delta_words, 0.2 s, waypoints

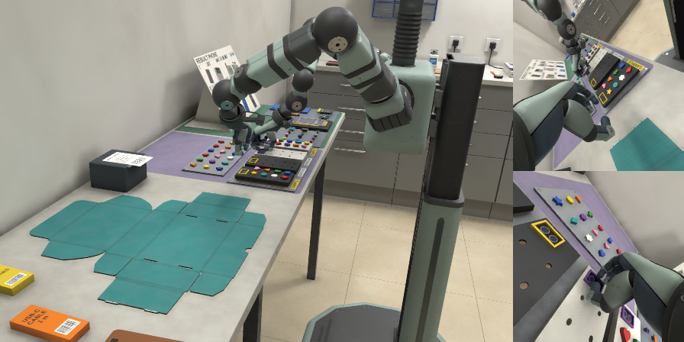R 38 540 1567, -2 100 -1, -96 -1 28, 3, tips 14 28 87, 15 51 88, 5 37 61, -9 33 55. L -19 441 1263, 0 100 0, -28 0 -96, 17, tips 14 -19 91, 14 -60 92, 6 -37 62, -9 -34 56. Base. Camera 557, 1 36 93, 100 -4 0

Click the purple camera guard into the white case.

R right 1 down 12 away 1 tipright 1 close 3t502514495i502489496m500500497r500500498 L left 2 down 1 away 1 tipaway 0 open 1t500500500i500500500m500500500r500500500 B500500500
